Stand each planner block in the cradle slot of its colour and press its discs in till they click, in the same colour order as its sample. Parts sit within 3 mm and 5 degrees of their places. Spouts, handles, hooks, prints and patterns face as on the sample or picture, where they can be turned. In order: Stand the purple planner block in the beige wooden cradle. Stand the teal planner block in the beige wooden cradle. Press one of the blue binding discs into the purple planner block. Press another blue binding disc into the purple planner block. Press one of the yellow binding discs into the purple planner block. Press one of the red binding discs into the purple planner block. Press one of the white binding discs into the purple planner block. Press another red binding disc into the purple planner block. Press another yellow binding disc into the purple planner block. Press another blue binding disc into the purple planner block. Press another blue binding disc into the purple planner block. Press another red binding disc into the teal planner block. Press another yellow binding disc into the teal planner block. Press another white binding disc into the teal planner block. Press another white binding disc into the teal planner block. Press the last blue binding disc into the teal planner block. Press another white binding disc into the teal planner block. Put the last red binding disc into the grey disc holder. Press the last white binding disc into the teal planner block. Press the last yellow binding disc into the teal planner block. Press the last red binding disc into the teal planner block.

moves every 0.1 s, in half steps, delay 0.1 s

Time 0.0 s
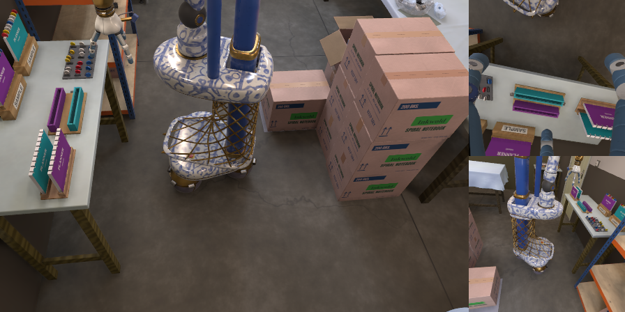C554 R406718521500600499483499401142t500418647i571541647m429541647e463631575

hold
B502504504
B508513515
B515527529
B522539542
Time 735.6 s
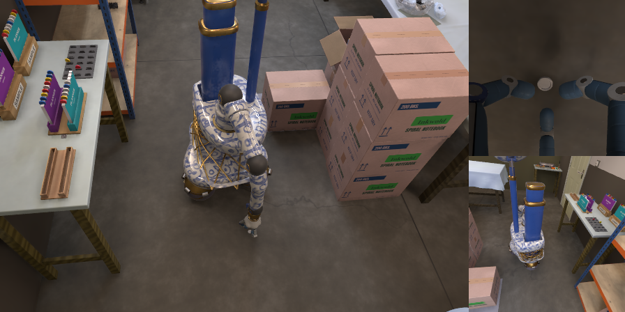C554 R552976469500600500597500477032t500476633i521512632m479512633e546832481

R498524499
R500522500
R500522500
R500520500
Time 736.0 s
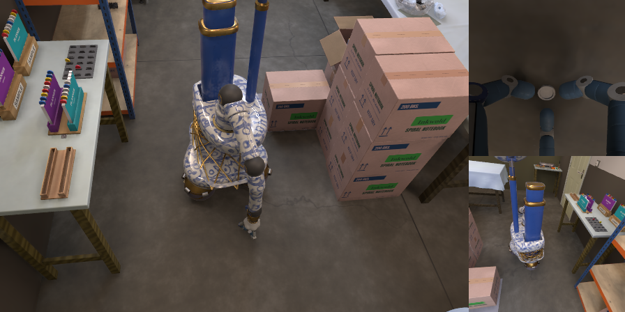C554 R552981469500600500597500477032t500476633i521512632m479512633e543838483

R500512500
R500504500
hold
hold
R500502500
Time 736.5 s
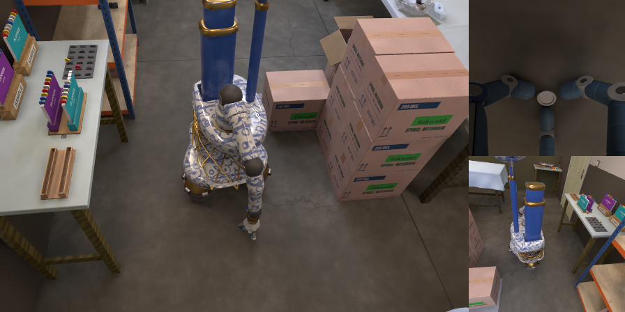C554 R552984469500600500597500477032t500476633i521512632m479512633e542841484

hold
R500502500
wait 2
R500502500500498500500
R500504500
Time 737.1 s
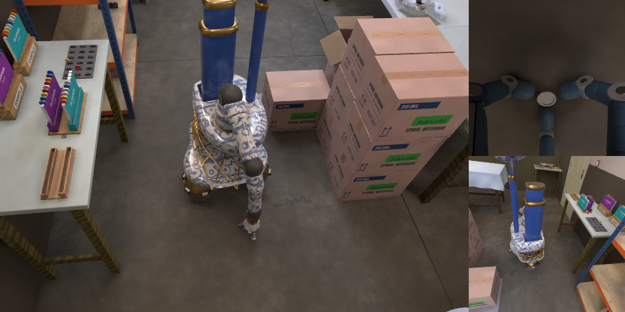C554 R552984469500600500597500477032t500476633i521512632m480512632e542842485

hold
hold
Rt500504500i498499501m502499501
Rt500506500i496498500m504498500
hold
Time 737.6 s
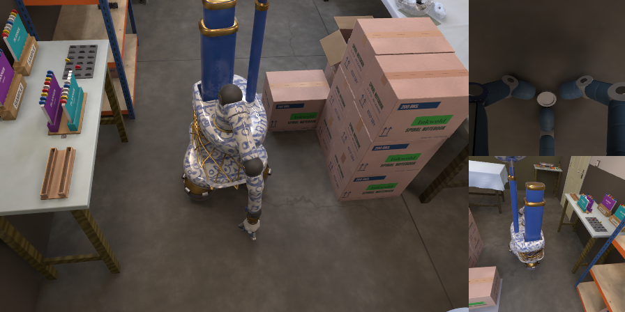C554 R552984469500600500597500477030t500478632i521512632m480511632e542842485

Rt500504500i496498500m504498500
Ri496498501m504498501
Rt500503501
Rt500503500i496498500m504498500
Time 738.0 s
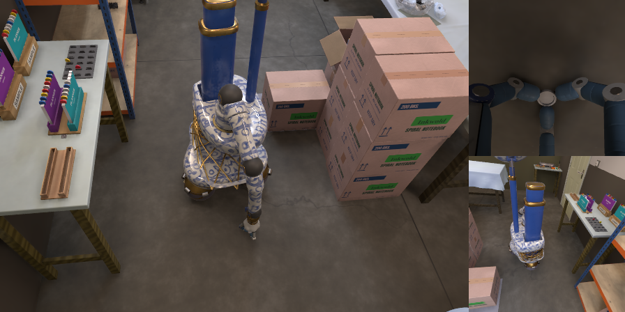C554 R552984469500600500597500477021t500483632i517510632m484509632e542842485

Rt500504500i496498500m504498500
Rt500500499i499500500m501500500
Rt500501498i497498498m503498498
R499504502t500502498i495497497m505497497
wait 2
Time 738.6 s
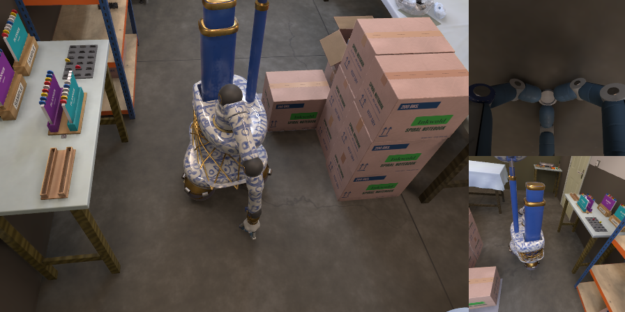C554 R552984469500600500597500477018t500484632i515508632m485508632e542842485

R499496502
R499488502
R500482500
R500478500
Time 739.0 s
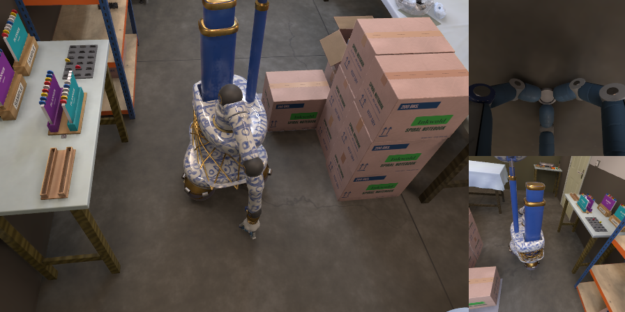C554 R552983469500600500597500477017t500484632i515508632m486508632e543841484

R500470500
R500462500
R500458500
R500462500
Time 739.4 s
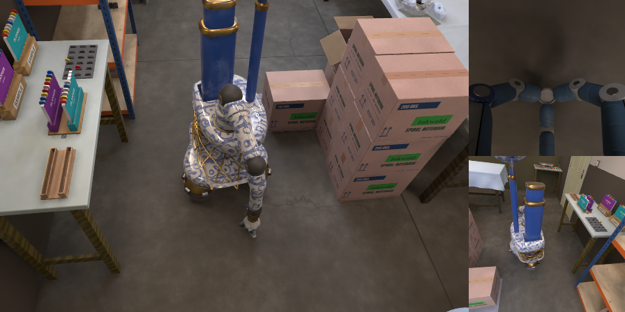C554 R552977469500600500597500478017t500484632i515508632m486508632e545834481

R500478500
hold
hold
hold
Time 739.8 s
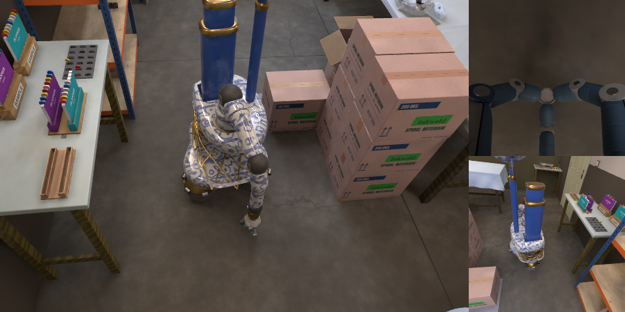C554 R552972469500600500597500478017t500484632i515508632m486508632e546828479

R500498500
R500492500e502492501
R500484500e502486501
R500476500e500478500
R500470500e500472500
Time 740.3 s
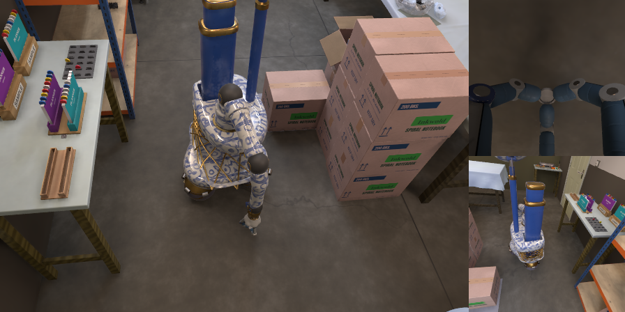C554 R552970469500600500597500478017t500484632i515508632m486508632e546827479

R500462500e500464500
R500456500e500456500
R500450500e501450498
R500444500t500503498i497498497m503497497e502444497
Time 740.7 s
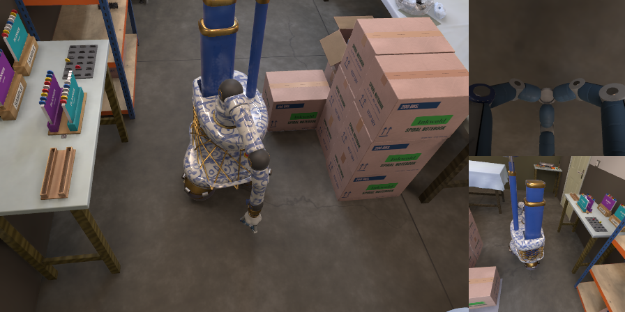C554 R551963469500600500597500478017t500484632i515508632m486508632e546819479

R500448500e501448498
R500452500e500452500
R500456500e500456500
R500458500e500460500
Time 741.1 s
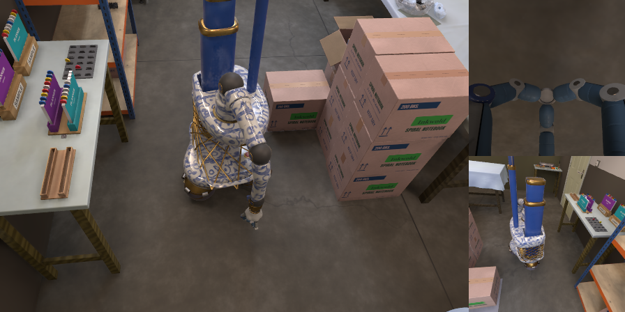C554 R552952469500600500597500478017t500483632i515508632m485508632e547808479

R500458500e500458500
R500460500e499460502
R500458500e500458500
R500458500e500458500
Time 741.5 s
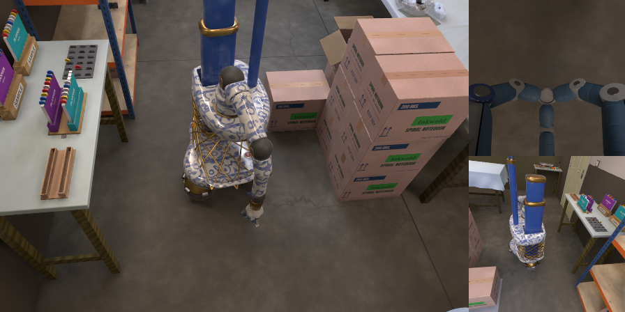C554 R552943469500600500597500478017t500483632i515508632m485508632e547799479

R500458500e500458500
R500456500i497498499m503497498e500456500
R500456500e500456500
R500458500e500458500
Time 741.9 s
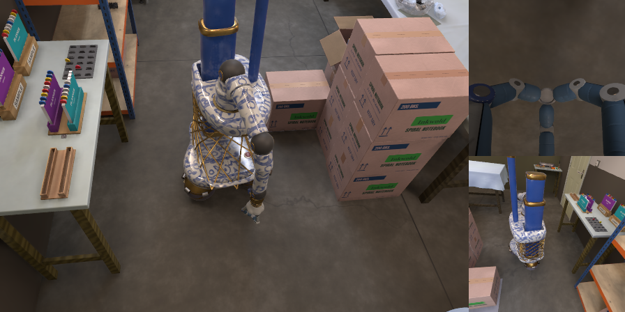C554 R552934469500600500597500478017t500483632i515508632m485508632e547790479

R500460500e500460500
R500460500e500460500
R500460500e500460500
R500460500e500460500
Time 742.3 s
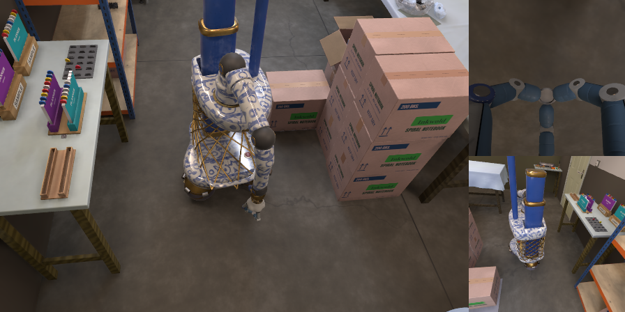C554 R552925469500600500597500478017t500483632i515508632m485508632e547782479

R500460500e500460500
R500460500e500460500
R500462500e499462502
R500460500e499460502
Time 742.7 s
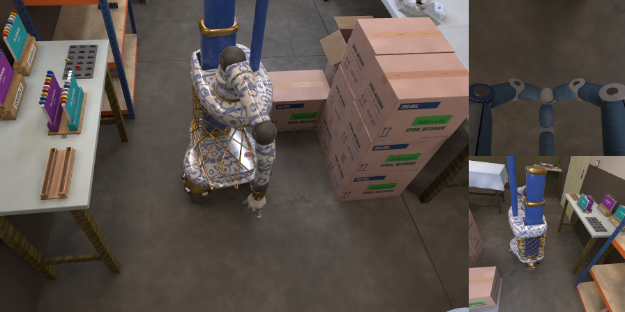C554 R552917469500600500597500478017t500483632i515508632m485508632e547773479

R500454500e500454500
R500454500e500454500
R500454500e500456500
R500454500e500454500
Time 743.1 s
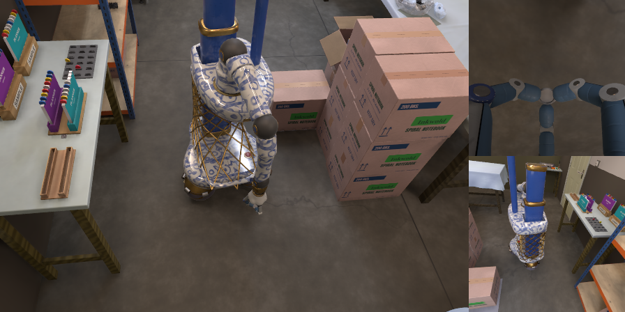C554 R552908469500600500597500478017t500483632i515508632m485508632e547764479

R500454500e500456500
R500456500e500456500
R500458500e500458500
R500458500e500458500
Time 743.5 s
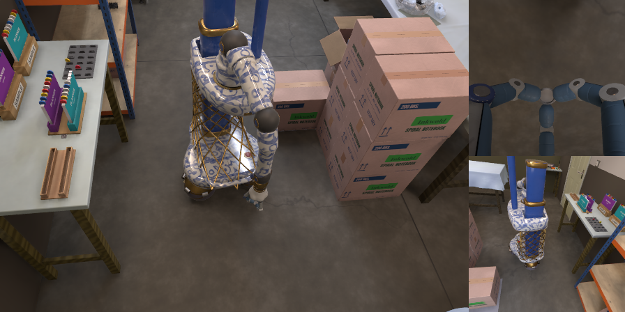C554 R552899469500600500597500478017t500483632i515508632m485508632e547755479

R500462500t500504497i498497498e499464502
R500470500e495472504
R500478500e496480502
R500486500
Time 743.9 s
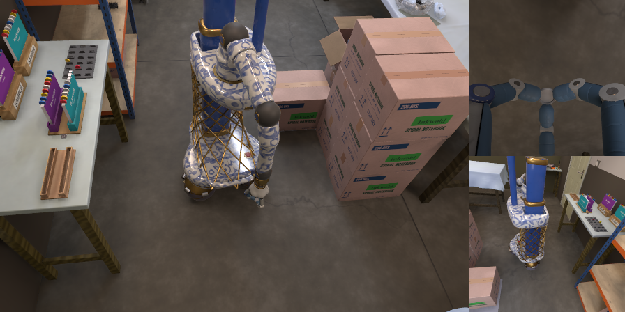C554 R552891469500600500597500478017t500483632i515508632m485508632e546748479

hold
hold
R500498500
hold
